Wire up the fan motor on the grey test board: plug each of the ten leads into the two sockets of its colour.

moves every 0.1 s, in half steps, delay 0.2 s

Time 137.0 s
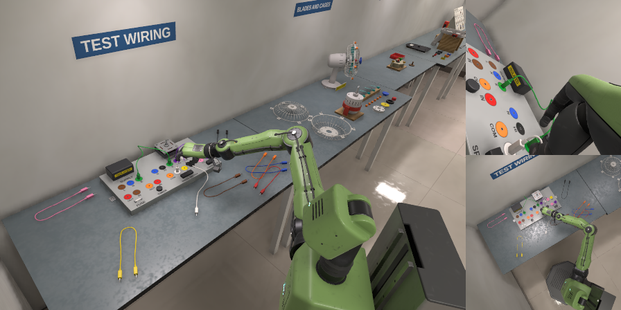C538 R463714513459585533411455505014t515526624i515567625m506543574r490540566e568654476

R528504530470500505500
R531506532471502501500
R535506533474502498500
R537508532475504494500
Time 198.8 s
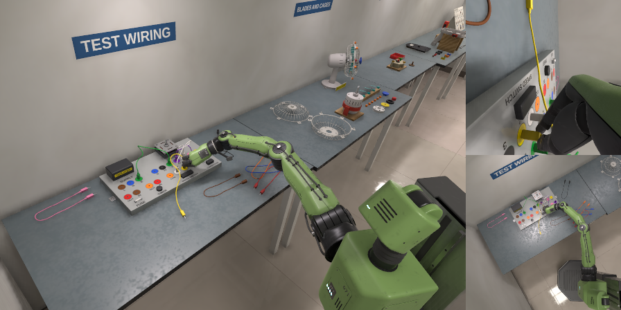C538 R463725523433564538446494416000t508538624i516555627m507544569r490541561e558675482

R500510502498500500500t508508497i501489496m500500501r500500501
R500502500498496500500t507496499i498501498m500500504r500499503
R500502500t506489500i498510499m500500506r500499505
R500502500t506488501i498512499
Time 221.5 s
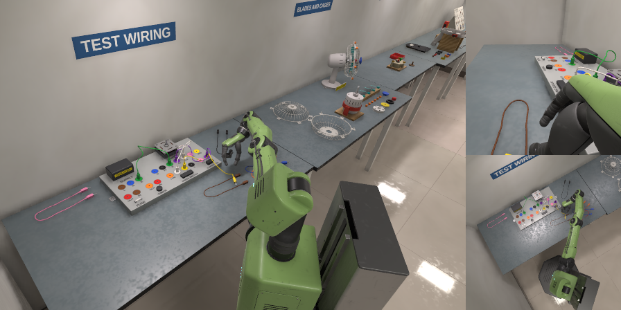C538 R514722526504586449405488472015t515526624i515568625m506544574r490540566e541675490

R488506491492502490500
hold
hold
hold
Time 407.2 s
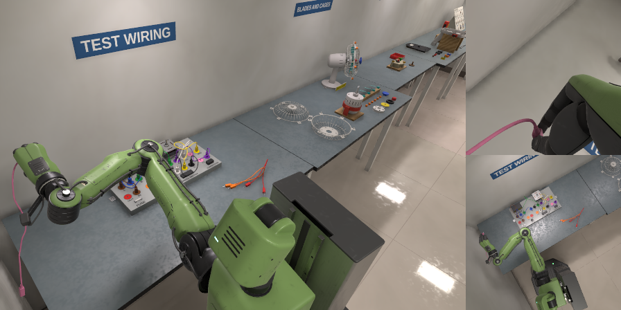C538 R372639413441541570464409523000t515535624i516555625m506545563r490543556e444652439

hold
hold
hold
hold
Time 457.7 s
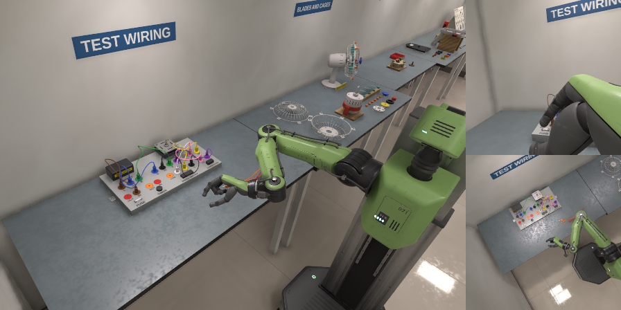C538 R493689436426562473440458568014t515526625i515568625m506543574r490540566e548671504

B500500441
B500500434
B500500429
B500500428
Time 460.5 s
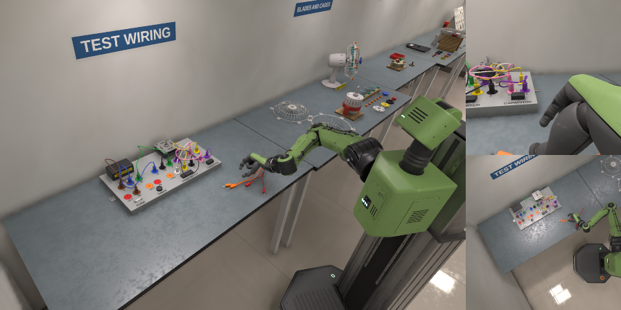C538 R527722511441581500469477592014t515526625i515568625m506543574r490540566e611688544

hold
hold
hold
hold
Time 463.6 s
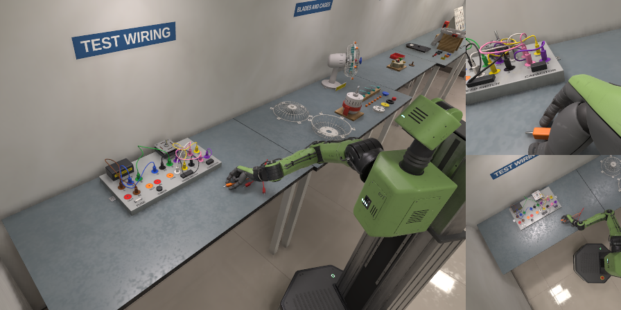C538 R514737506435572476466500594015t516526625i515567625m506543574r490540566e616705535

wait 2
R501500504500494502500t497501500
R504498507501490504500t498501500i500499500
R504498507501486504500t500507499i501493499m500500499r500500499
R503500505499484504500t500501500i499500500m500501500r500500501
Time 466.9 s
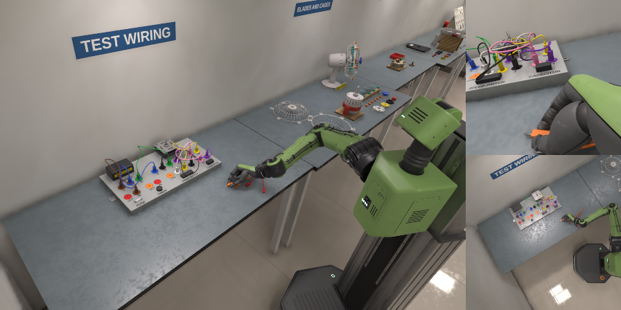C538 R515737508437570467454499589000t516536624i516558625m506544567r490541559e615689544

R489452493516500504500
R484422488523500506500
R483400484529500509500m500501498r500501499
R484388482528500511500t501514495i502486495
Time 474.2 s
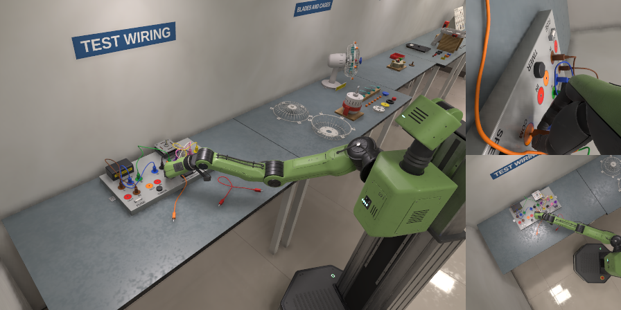C538 R448728508467568566412504453000t516536624i516557625m507545563r490543556e556701487

R503530503
R505530505
R507530506
Rt509525490
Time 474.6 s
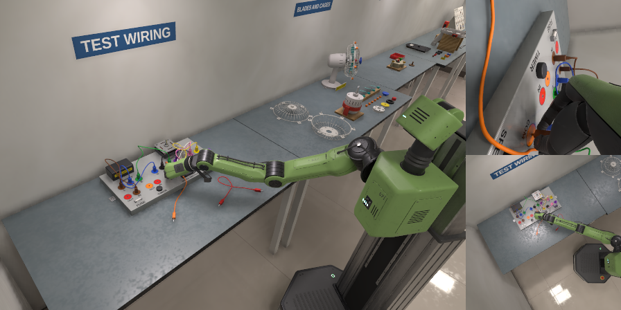C538 R449729508466567566412503452000t512537624i516557625m507545563r490543556e557702487

R507530504
R505530503
R503530503500500494500t506525489i505473488
hold
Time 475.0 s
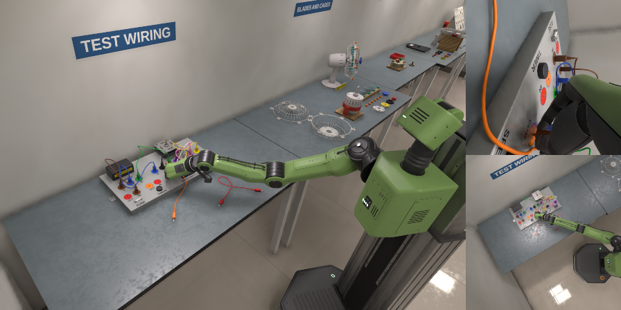C538 R449729508466567566412502452000t512538623i516558625m507545563r490543556e557703487

R503528503
hold
hold
R501512502500500498500t505513496i502486495
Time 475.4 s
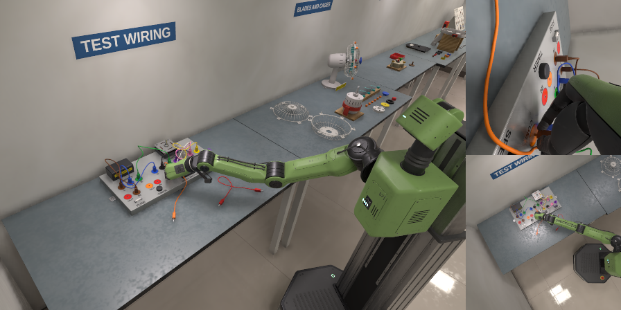C538 R449729508466567566412503452000t509538623i516558626m507545563r490543556e557703487

R502502500500500500500t501500500i500499500
R500500502t500498500i500501500
R500498502500500500500t500498500i500503500
R500486502499502504500t500497500i499503500
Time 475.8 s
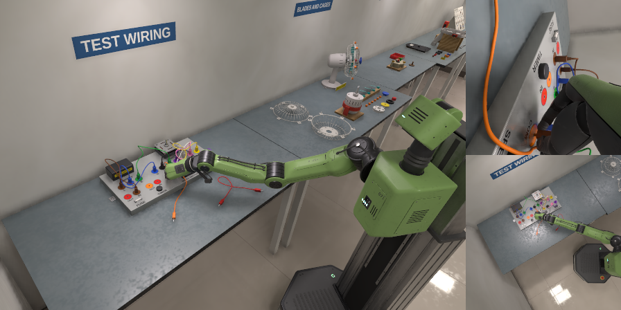C538 R449729508466567566412502452001t509537623i516560626m507545563r490543556e558703487

R497476505496504507500
R497470505494504509500t501498500i500501500m500500501r500500501
R497470505496504509500t503498500m500499505r500499505
R497482503496502507500t504498501m500499504
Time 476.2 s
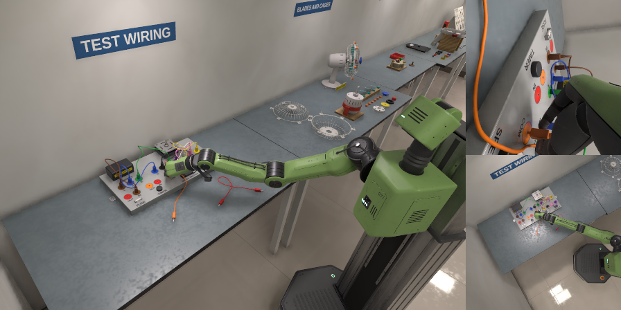C538 R449726509465567565411499454005t509534623i515563626m507545563r490543556e558703488

Rt504498501m500499507r500499505
R500500500500500500500t503499501r500499505
Rt502500500m500501504r500499505
Rt502505500i501494500m500500504r500499504
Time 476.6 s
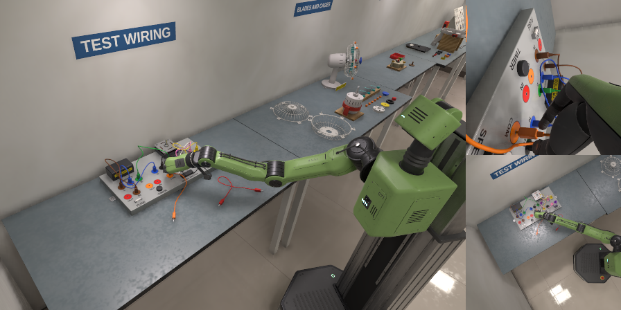C538 R448723509463567565411494455007t513531624i515563626m507543569r490542561e558703489

Rt501506500i500493500
Ri501493500
Rt500505500i500494500
Rt501505498i501492497
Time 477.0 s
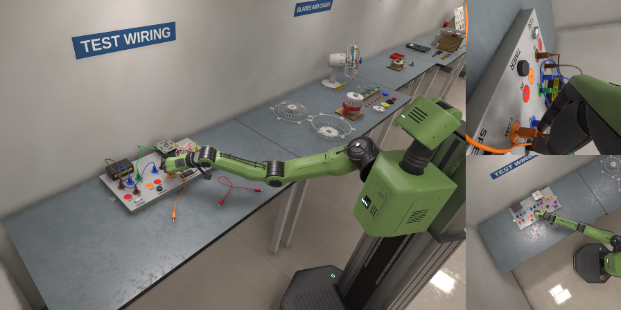C538 R448723509463567565411494455001t515535625i516558626m507543573r490540566e558703489

Rt502512495i503485494m500500498r500500497
Ri502488495m500500497
R502506500t501512497i502488496m500500497r500500497
R502510500t501512496i502487495m500500497r500500497
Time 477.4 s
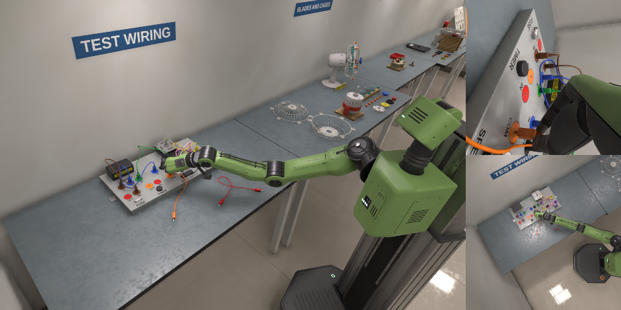C538 R448723509463567565411494455000t515537624i517554625m507543573r490541565e558703489

R501514502t502513496i503486495m500500497r500500497
R501522502t502514495i503484494m500500497
R503528503t502515495i503483493m500500497r500501498
R505532503t502512496i502485494
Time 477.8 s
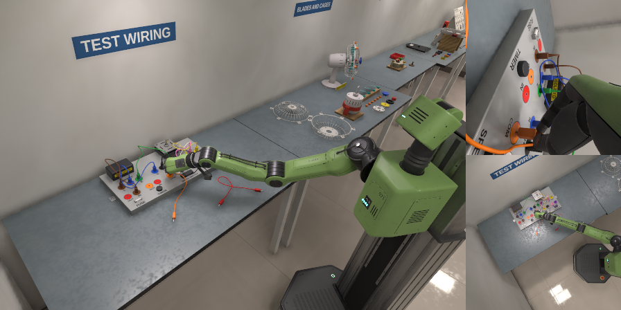C538 R448723509462566565411493455000t515538624i517555626m507544569r490541561e558703489

R503532503t501506498i500491497
R503534503m500500502r500500501
R505536505r500500502
R504534507
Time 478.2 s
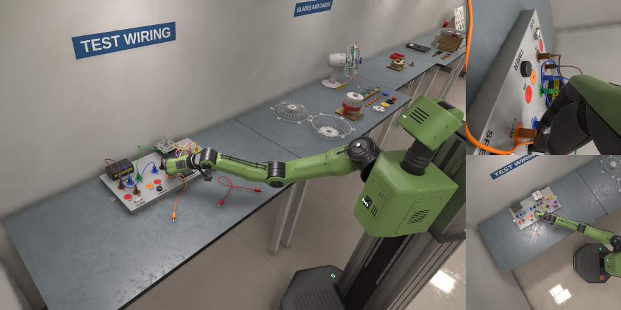C538 R448724509461566564411492455000t513538624i516555626m507544566r490542559e559704489

R504534507
hold
hold
Rt507507498i502486495m500500501
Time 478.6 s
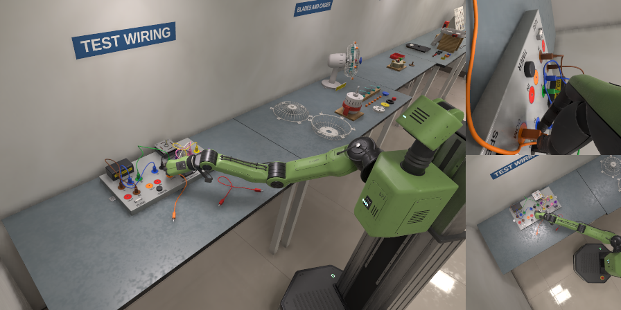C538 R449726509461566564411492454000t509539623i516558627m507544569r490541561e559705489

Rt507508498i502485495
Rt508509498i503483494m499500500
R501522504m500500499
R501512502500500498500t507504499i502489496m500500501r500499501
R500502500500500500500t507494501i501500498m500500502r500499503
R500500500t506488502i499508499m500500505r500499504
Rt506487502i499509499m500499503r500500504
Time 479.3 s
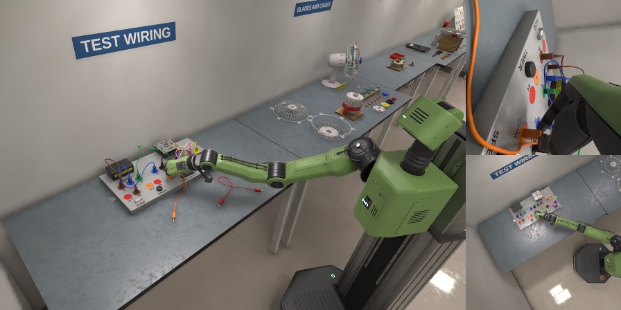C538 R449726509461566564411492454000t509540623i516558627m506544569r490541561e560705489

Rt504489501i499509500m500500502r500500502
R502496499t501496500i500504500m500500501
R507484487i500501500
R514470477500498502500
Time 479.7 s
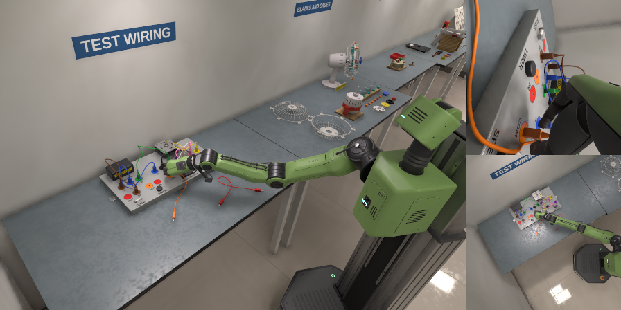C538 R449726509462566564411493455013t515527625i515567625m506543573r490540566e560705489

R522444462501496504500
R525426457500494508500
R518440469500496510500
R507468487498498508500
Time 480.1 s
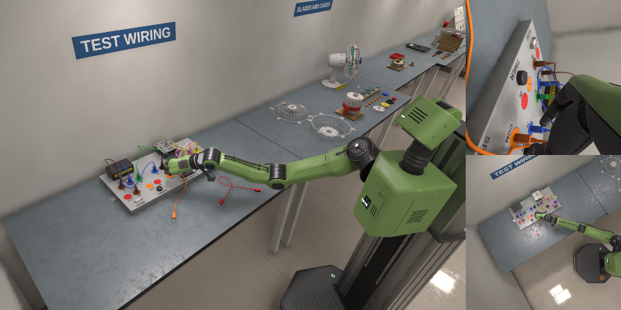C538 R452719504459565564412491453015t516526624i515568625m506543574r490540566e561707489

R501482496498500508500
R502482499495500511500
R508476500486502523500
R514470501477502535500
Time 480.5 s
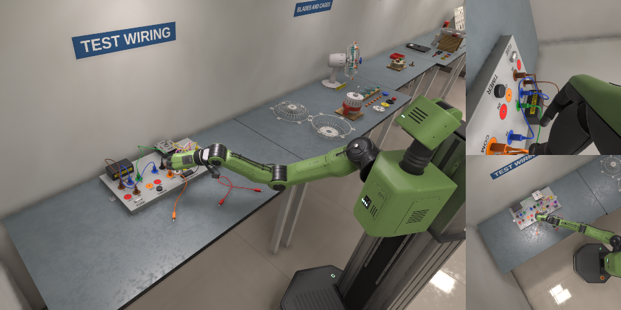C538 R454709499454563562414485452015t516526624i515568625m506543574r490540566e563709490

R518470500473498541500
R522470501472494538500
R527474500473492535500
R529476499474488531500
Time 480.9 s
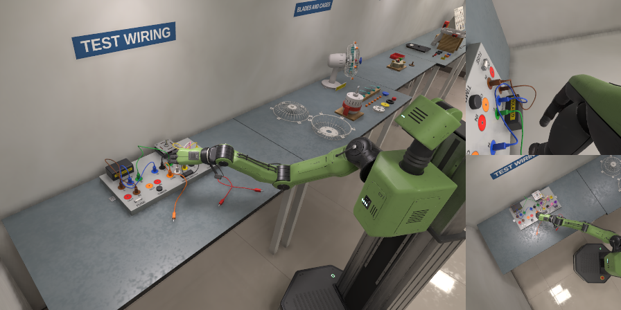C538 R456703499440559554420458456015t516526624i515568625m506543574r490540566e570713496

R532480498472484528500
R532484496473482524500
R534486494475480518500
R537488493476476515500
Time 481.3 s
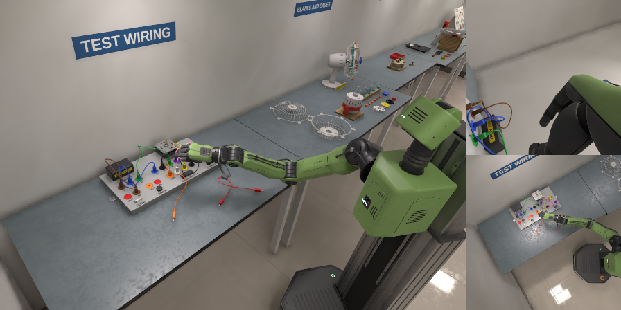C538 R462697498422552536437432462015t516526624i515568625m506543574r490540566e580715508

R539492491477474511500
R541492492476472506500
R541494492475470502500
R542494490476466498500
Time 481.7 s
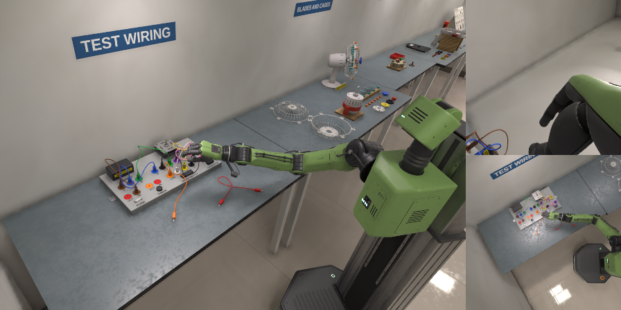C538 R469695496412546512452419466015t516526624i515568625m506543574r490540566e590711521

R544496490475464492500
R546496491477464486500
R548494489476462480500
R548494489476462473500
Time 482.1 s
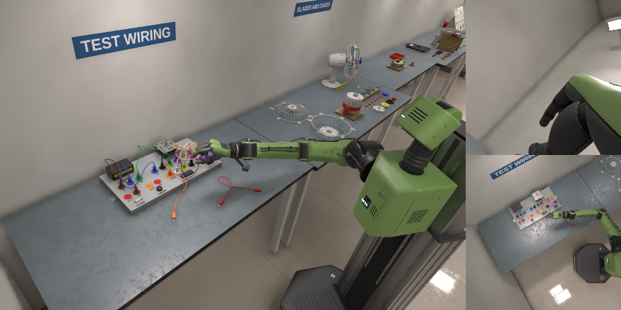C538 R479693492414547481459414471015t516526624i515568625m506543574r490540566e598701533

R548494491477464468500
R546494491478466464500
R546494491480468458500
R547494493482470454500
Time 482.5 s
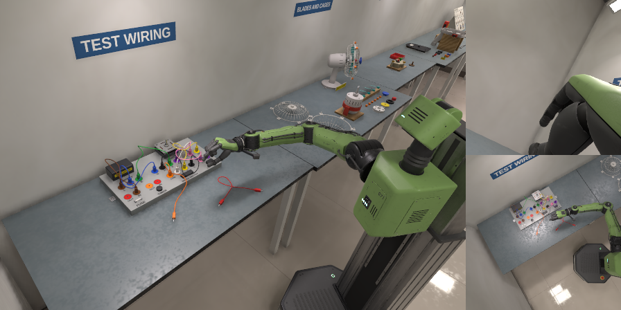C538 R490692489434556450451417473015t516526624i515568625m506543574r490540566e601683544

R545494493485472453500
R543494492488476450500
R541494492490480448500
R539494491491482446500
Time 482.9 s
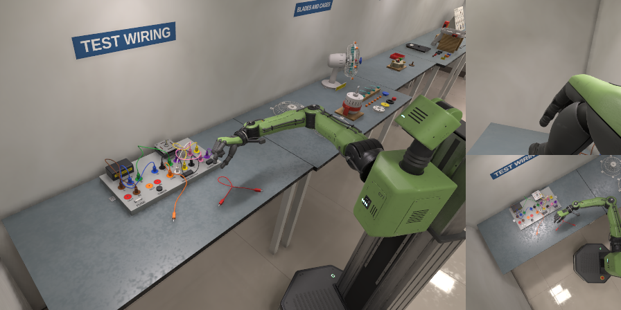C538 R501692486468564430432433470015t516526624i515568625m506543574r490540566e600665547

R537496491494486449500
R531498491497488452500
R527498492498492458500
R520498495500494467500
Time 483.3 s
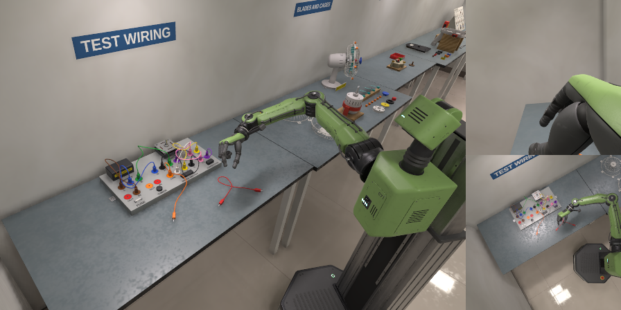C538 R512691484504564424415462463015t516526624i515568625m506543574r490540566e596650547

R511500497500498482500
hold
hold
hold
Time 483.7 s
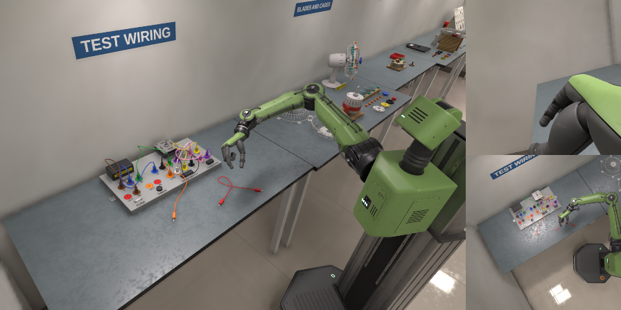C538 R517690483523561424410483460015t516526624i515568625m506543574r490540566e593642544

B503500500
B512500500
R498500500 B524500500
B536500500
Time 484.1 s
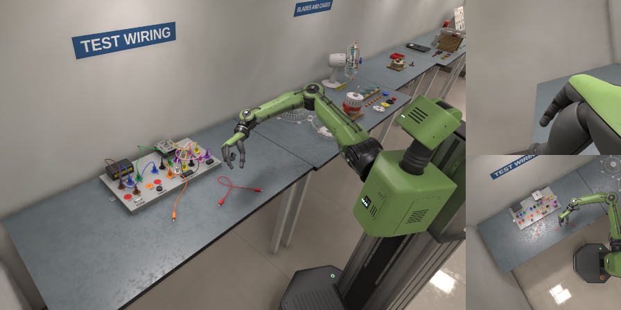C538 R516690483523561424410483460015t516526624i515568625m506543574r490540566e593642544

B547500500
B555500500
B560500499
B562500499
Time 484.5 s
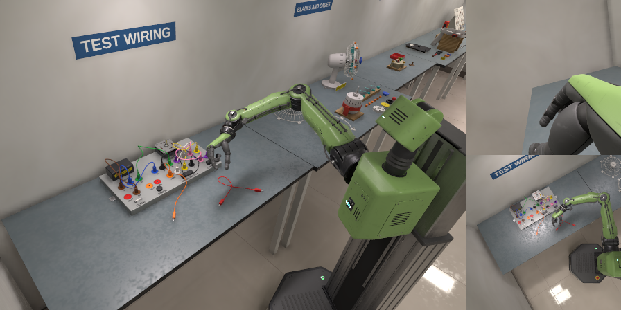C538 R499690479522561424410483460015t516526624i515568625m506543574r490540566e578642541

B562500500
B559500500
B554500500
B546500500
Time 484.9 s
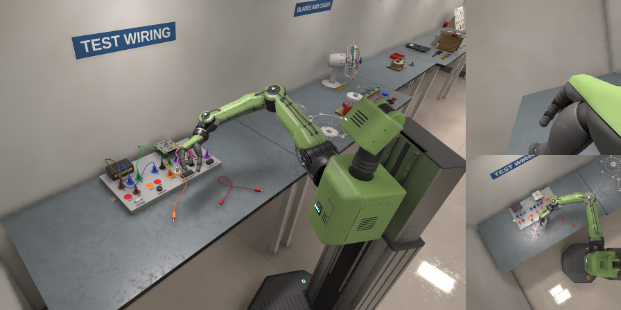C538 R472690472523561424410483460015t516526624i515568625m506543574r490540566e552642535

B536500500
B524500500
B512500500
hold
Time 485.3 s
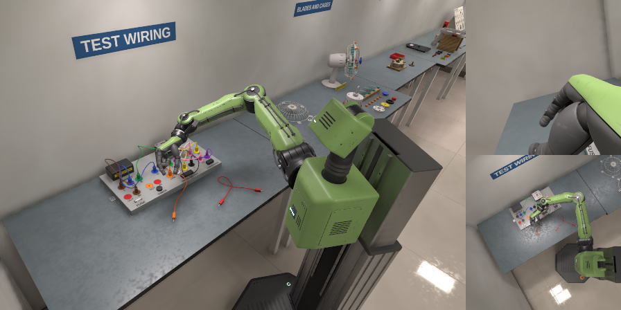C538 R454691468523561424410483460015t516526624i515568625m506543574r490540566e532642530

hold
hold
hold
hold
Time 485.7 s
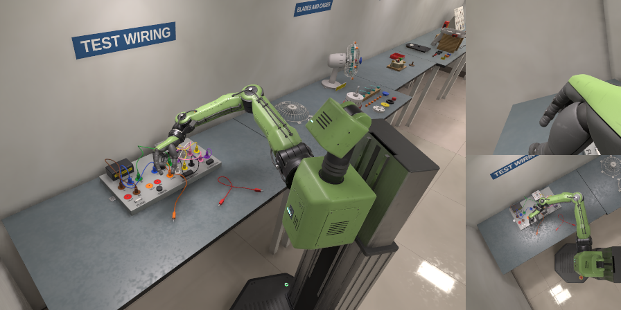C538 R453690468523561424410483460015t516526624i515568625m506543574r490540566e529642529

R500506500e500506500
R500520500e500522500
R500536500e500536500
R500542500e500542500
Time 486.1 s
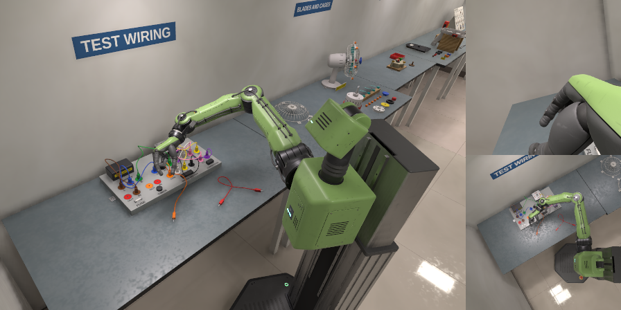C538 R453691468522561424410483460015t516526624i515568625m506543574r490540566e529643529

R500538500e500538500
R500524498e500528500
Re498510500
hold
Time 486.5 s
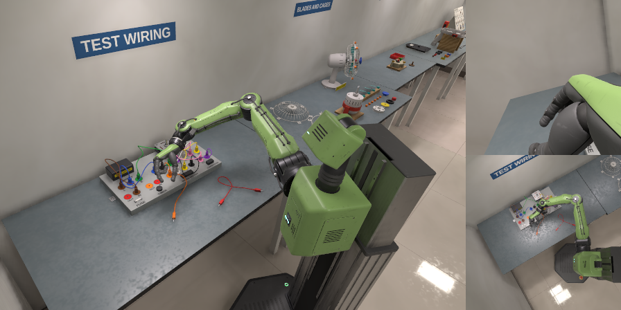C538 R453700468522561424410483460015t516526624i515568625m506543574r490540566e529651529

hold
R500502500
hold
R503508503499500498500
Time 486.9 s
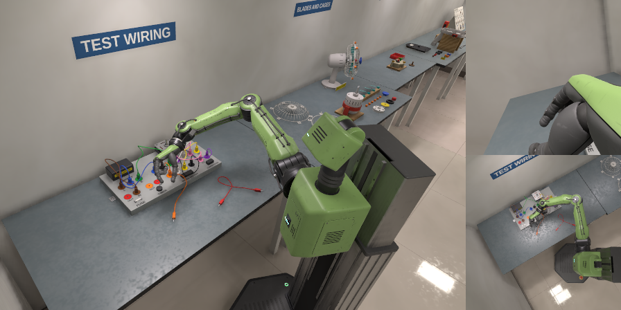C538 R453700468522561424410483460015t516526624i515568625m506543574r490540566e529652529

R510524509497498495500
R517544508498500491500
R525562500497502489500
R528570497499504489500
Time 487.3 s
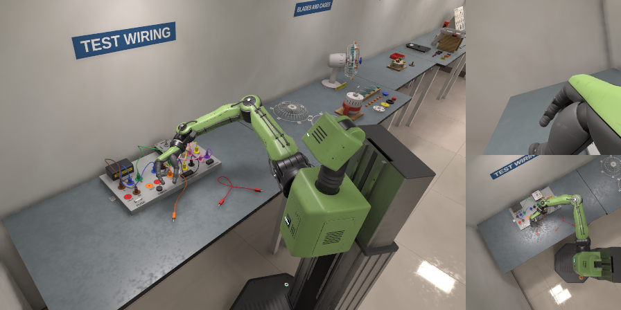C538 R454704469524559423410485460015t516526624i515568625m506543574r490540566e529654530

R518572511505508487500
R503562519512510486500
R492542508512512493500
R486522497511512499500
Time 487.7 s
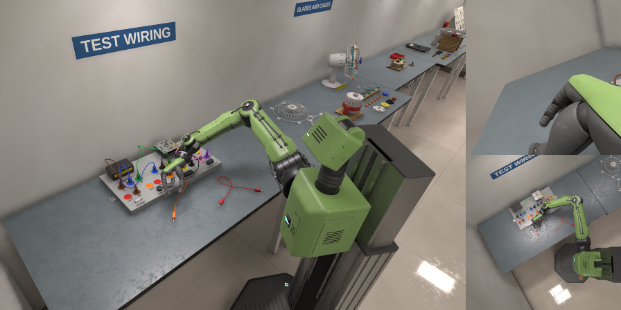C538 R459719470526558423407494464015t516526624i515568625m506543574r490540566e530660531

R493508496
hold
R500500500500502500500
hold
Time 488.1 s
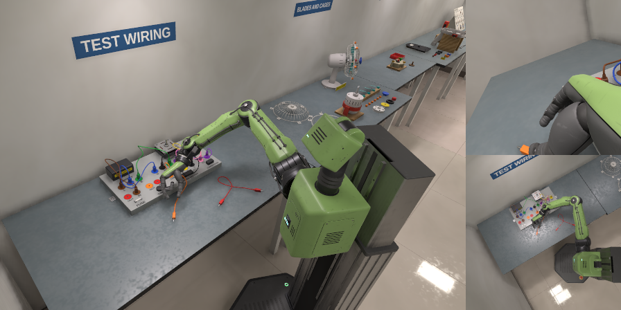C538 R457724471523562425405498470015t516526624i515568625m506543574r490540566e529659530

hold
R503508486504502499500
R507518473507504498500
R509528463511510499500
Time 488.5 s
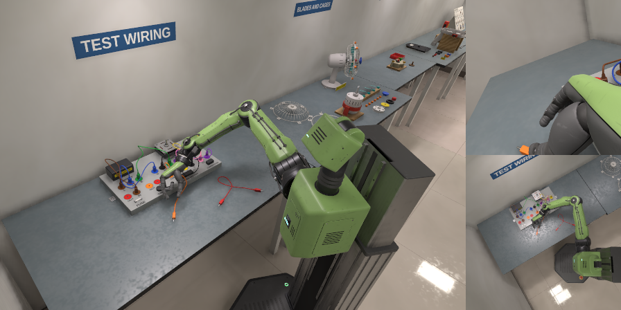C538 R457724470522562424404498471015t516526624i515568625m506543574r490540566e529659530

R510532461515514499500
R508532469514514501500
R506530477514514501500
R504524484512514503500
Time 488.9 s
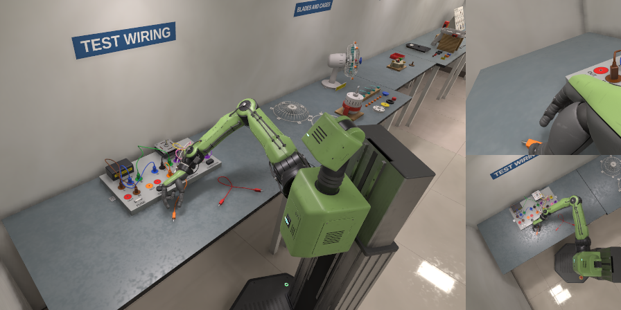C538 R458731463517568429402502478015t516526624i515568625m506543574r490540566e528658529

R503520488510514502500
R504516493510512502500
R503512497507508504500
R502508499505506503500
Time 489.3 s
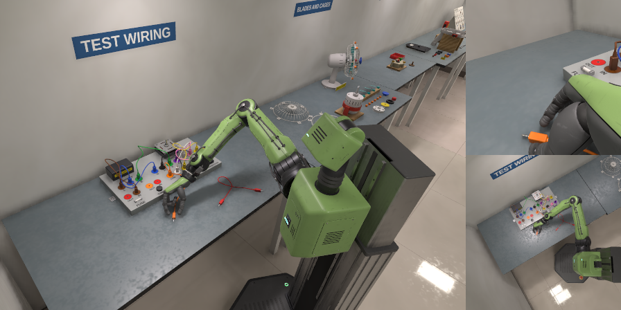C538 R459736460508574433401501489015t516526624i515568625m506543574r490540566e527658529

R502506499504504501500
hold
Rt499500500
hold
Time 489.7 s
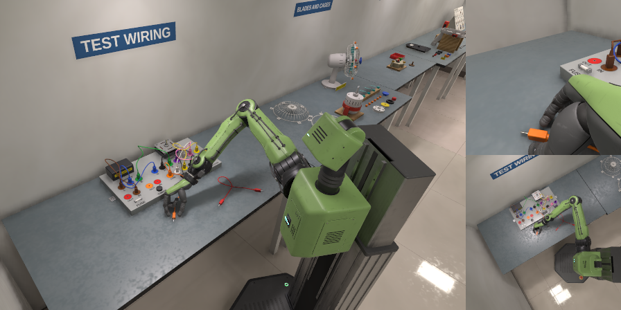C538 R459737460504577436400500493014t516526624i515568625m506543574r490540566e527658529

Rt498501500i499499500
Rt498504500i499496500
R500502498t499505500
R500502498500498500500i500495500
Rt500505500i501493500
R502502499t500504500
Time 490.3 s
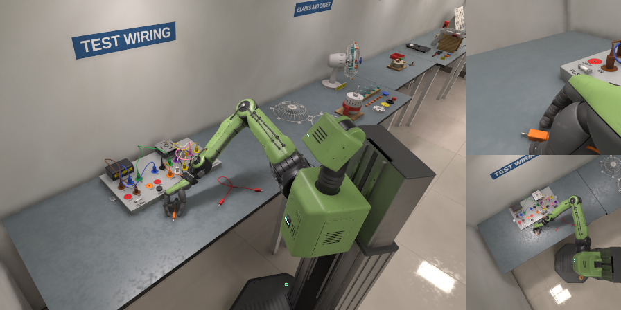C538 R459737459504577436400500493011t516529625i515567626m507543574r490540566e527658529

R502502499500498498500t500504500i501492499
Rt499505500i500493500
R500500500500498500500i500494500
Rt499506500i500499500
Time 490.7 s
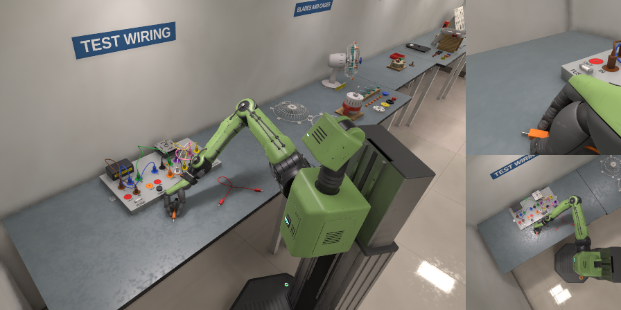C538 R459737459506577436400500492003t516533625i516559626m507543574r490540566e527658529

Rt500510497i502489496m500500499r500500499
Rt501520492i504480491m500500497r500500497
R500502500t502524489i505475488
Rt500516494i502484493m500500497r500500497
